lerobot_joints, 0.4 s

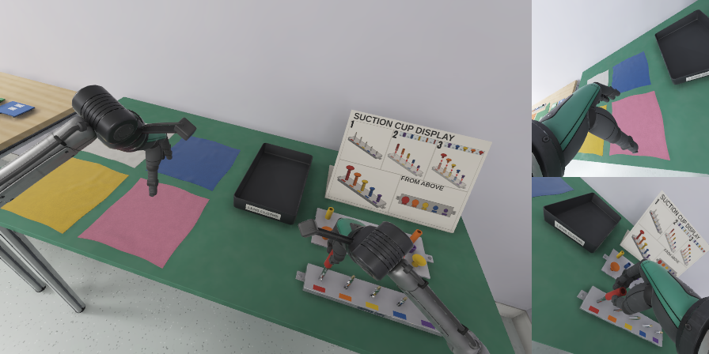R joints 46 43 -32 127 29 -107 60, 487 -198 135, 3 1 -100, 95 -32 3, 9, tips 16 33 124, 24 56 125, 7 58 126, -10 43 56, -22 42 51. L joints 90 43 -64 90 59 -84 42, 623 192 228, 0 0 -100, -100 -1 0, 96, tips 15 12 123, 21 -106 124, 4 -106 125, -13 -107 122, -28 -104 102. Torso joints 242. Base. Camera 191 21 619, 74 -11 -67, -4 -99 11
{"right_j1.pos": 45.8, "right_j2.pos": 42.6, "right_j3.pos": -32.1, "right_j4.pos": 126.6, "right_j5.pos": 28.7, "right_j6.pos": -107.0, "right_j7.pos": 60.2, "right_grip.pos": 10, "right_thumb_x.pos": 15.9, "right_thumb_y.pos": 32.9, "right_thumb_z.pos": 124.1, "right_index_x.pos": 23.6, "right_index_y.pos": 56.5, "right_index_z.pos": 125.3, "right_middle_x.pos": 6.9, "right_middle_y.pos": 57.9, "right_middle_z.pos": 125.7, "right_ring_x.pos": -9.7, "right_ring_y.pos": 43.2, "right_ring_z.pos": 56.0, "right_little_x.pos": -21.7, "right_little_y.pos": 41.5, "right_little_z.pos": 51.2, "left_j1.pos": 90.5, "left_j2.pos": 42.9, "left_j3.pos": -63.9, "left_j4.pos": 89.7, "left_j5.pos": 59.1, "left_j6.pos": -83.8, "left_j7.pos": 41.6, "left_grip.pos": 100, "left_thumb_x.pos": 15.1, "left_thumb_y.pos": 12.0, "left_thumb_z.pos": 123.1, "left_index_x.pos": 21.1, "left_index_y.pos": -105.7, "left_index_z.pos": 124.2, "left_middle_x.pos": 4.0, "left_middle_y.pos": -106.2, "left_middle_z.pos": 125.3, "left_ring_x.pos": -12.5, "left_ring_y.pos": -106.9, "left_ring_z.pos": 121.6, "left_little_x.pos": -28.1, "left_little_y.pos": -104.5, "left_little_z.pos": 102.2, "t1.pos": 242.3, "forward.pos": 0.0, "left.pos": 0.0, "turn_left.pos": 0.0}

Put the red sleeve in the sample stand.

{"right_j1.pos": 46.4, "right_j2.pos": 42.2, "right_j3.pos": -33.6, "right_j4.pos": 126.1, "right_j5.pos": 27.8, "right_j6.pos": -107.8, "right_j7.pos": 59.9, "right_grip.pos": 0, "right_thumb_x.pos": 16.5, "right_thumb_y.pos": 47.5, "right_thumb_z.pos": 119.9, "right_index_x.pos": 22.7, "right_index_y.pos": 49.2, "right_index_z.pos": 123.6, "right_middle_x.pos": 6.0, "right_middle_y.pos": 49.0, "right_middle_z.pos": 121.7, "right_ring_x.pos": -9.8, "right_ring_y.pos": 43.5, "right_ring_z.pos": 55.9, "right_little_x.pos": -21.1, "right_little_y.pos": 40.8, "right_little_z.pos": 51.4, "left_j1.pos": 90.5, "left_j2.pos": 42.9, "left_j3.pos": -63.9, "left_j4.pos": 89.8, "left_j5.pos": 59.1, "left_j6.pos": -83.8, "left_j7.pos": 41.6, "left_grip.pos": 100, "left_thumb_x.pos": 15.1, "left_thumb_y.pos": 12.0, "left_thumb_z.pos": 123.1, "left_index_x.pos": 21.1, "left_index_y.pos": -105.7, "left_index_z.pos": 124.2, "left_middle_x.pos": 4.0, "left_middle_y.pos": -106.2, "left_middle_z.pos": 125.3, "left_ring_x.pos": -12.5, "left_ring_y.pos": -106.9, "left_ring_z.pos": 121.6, "left_little_x.pos": -28.1, "left_little_y.pos": -104.5, "left_little_z.pos": 102.2, "t1.pos": 242.3, "forward.pos": 0.0, "left.pos": 0.0, "turn_left.pos": 0.0}
